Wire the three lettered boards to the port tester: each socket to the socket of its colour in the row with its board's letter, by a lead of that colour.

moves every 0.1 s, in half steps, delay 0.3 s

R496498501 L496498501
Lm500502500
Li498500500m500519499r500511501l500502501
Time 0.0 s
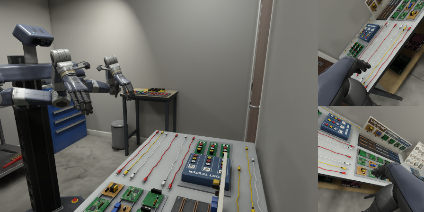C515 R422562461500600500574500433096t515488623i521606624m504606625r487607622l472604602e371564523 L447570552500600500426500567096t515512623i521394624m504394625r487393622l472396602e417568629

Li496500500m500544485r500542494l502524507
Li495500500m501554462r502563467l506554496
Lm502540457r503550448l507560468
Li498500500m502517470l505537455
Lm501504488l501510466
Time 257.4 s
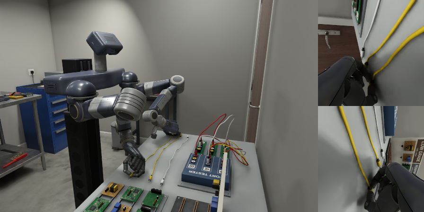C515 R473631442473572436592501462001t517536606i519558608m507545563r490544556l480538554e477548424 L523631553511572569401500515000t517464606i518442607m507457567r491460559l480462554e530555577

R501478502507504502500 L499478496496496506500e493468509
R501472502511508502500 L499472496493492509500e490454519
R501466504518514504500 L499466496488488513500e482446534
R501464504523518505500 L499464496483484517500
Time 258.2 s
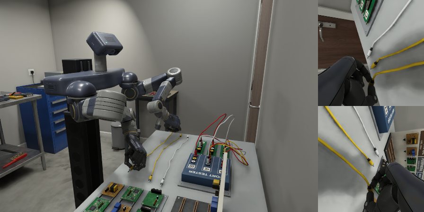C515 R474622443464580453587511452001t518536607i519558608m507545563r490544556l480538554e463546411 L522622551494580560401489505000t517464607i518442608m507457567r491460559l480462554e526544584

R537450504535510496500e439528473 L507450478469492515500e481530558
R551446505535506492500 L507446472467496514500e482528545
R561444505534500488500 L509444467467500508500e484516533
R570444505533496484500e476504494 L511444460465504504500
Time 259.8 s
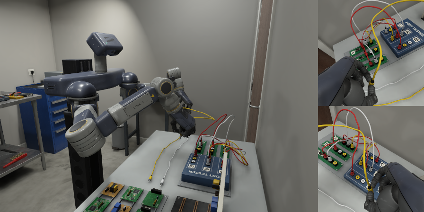C515 R528587451486592538597520486001t518536607i519558608m507545563r490544556l480538554e446568399 L531588517468592478410479539000t517464607i518442608m507457567r491460559l480462554e518564612

R577504508528484484500 L521510452467516503500
R579516508529486485500 L527520452467514503500
R579538501528490488500 L538540452469512507500
R577558496526492491500 L548560457473508508500
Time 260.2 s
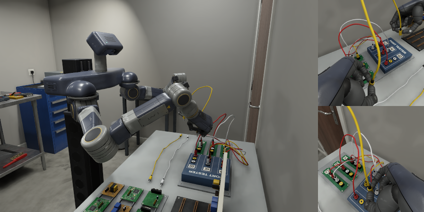C515 R545585454491583555599511501001t518536607i519558608m507545563r490544556l480538554e455575404 L534588505463584460417489555000t517464607i518442608m507457567r491460559l480462554e518579609

R569574490521494494500e544528546 L553576464479506507500e483566470
R557582488514498497500e542516545 L552582473487504505500e487550471
R540576488e533512537 L539574484e489538476
R523562492 L523562492e489528483
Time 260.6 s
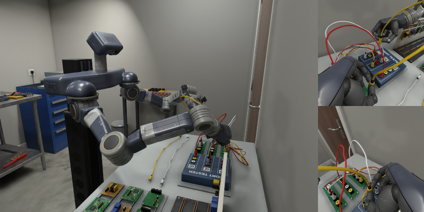C515 R564597454491569571599502512001t518536607i519558608m507545563r490544556l480538554e469585416 L545600493454570446423498564000t517464607i518442608m507457567r491460559l480462554e515599601

R511544494 L511546496e492520490
R504528499 L504532499500498500500e494514494
R500514500 L500520500e497508497
R500506500
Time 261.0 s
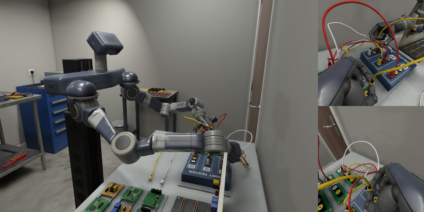C515 R571611452491568573599501512001t518536607i519558608m507545563r490544556l480538554e473588422 L552613491453569444423500564000t517464607i518442608m507457566r491460559l480462554e513605597

hold
hold
hold
R500502500497500497500 L498506501
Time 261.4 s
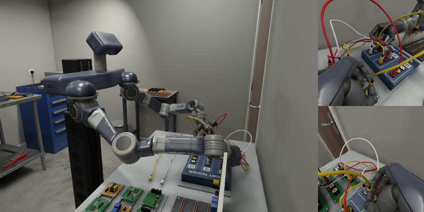C515 R571613452491568573599501511001t518536607i519558608m507545563r490544556l480538554e474588422 L552615491454569444423500563000t517464607i518442608m507457566r491460558l480462553e513605597

R500504500495500493500 L496506501
R500506500496500495500 L496516501
R500506500 L496526501
R498508501 L496528501
R499510503 L496528501
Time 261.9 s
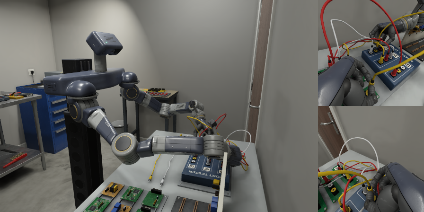C515 R571614452493570571599498511001t518536607i519558608m507545563r490544556l480538554e473589422 L552615491454569444423500563000t517464607i518442608m507457566r491460558l480462553e512606597

R501508502
L496522501
hold
L494516502
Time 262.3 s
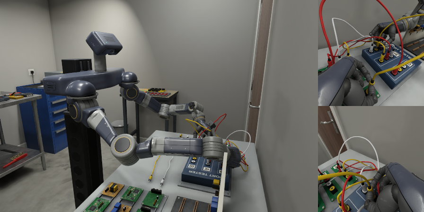C515 R571615452493570571599498511001t518536607i519558608m507545563r490544556l480538554e473590422 L552617491455570444423501563000t517464607i518442608m507456565r491460558l481461552e512606597

hold
L492516503
hold
L492520503499500503500
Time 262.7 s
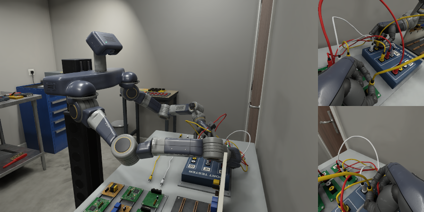C515 R571615452493570571599498511001t518536607i519557608m507545563r490544556l480538554e473590422 L552618491455570445423500564000t517464607i518442608m507456564r491460558l481461553e512607597

L492524503
L492524503l499501502
L492522503498500505500
hold
hold
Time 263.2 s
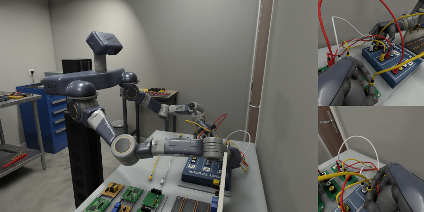C515 R571615452493570571599498511001t518536607i519557608m507545563r490544556l480538554e473590422 L552618491455570445423501564000t517464607i518442608m507456564r491460558l480461553e512607597

R500506500 L492526503501500502500
R500512500 L494530502506500498500
R499516503 L494534502509500497500
R499520503 L492534501509500497500
hold
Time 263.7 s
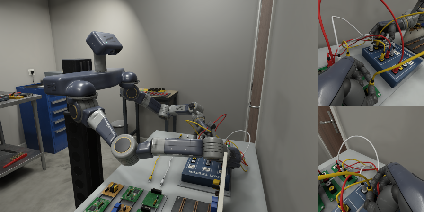C515 R571616452494570571599498511001t519536607i519557608m507545563r490544556l480538554e473590423 L552619491456572446423501564000t517464607i519442608m507456563r491460558l480462553e512606597

R501514502
hold
hold
hold
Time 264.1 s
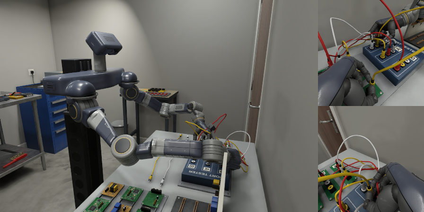C515 R571617452494570571599497511001t520535607i519557607m507545563r490544556l480538554e473591423 L552620491460577451423501564000t518464607i519442608m507455562r491460558l480462553e513604597

hold
hold
R499506503t497494499i500499498m500496509r500497510l500501504 L492526503t500507500i500500498m499501511r499500506l499499505
R500500500t496493499i498509501 L492524503t500508500i499492500m499501513r499500508l499499506
R500498500t497493500i498511502m499499506l500500503 Lt500508500i499490500m498501514r499500508
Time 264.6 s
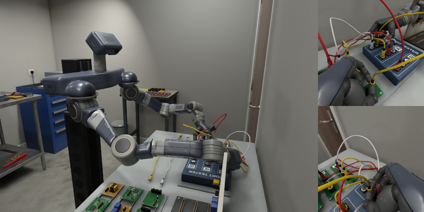C515 R571617452494570571599497511001t520535607i519557607m507545563r490544556l480538554e473591423 L552620491460577451423501564000t518464607i519442608m507455562r491460558l479462553e514604597

Rt498495500i498511502m499500504l500500502 L490518502497500503500i499492501m498500513r499500506l500499505
Ri499506501m499502506 L491504499498500501500t499500500i500499500m499498514r499499507l500499505
Rt500502499i500497499m500501503l500501501 L493492498502500499500t500498500i500502500m500498512r500500507
R497496503491500499500t502509497i502489496m500501499r500500498l500501499 L495492498505502496500m500499509e511482500
